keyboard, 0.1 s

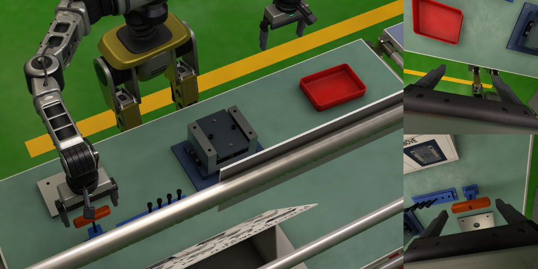R -236 1287 746, 0 100 1, -88 0 -47, 110. L 248 1241 1281, 0 100 0, -89 0 -46, 110. Base. Camera 2374, 2 80 60, 100 -2 0

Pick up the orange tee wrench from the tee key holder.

R> f8 x4
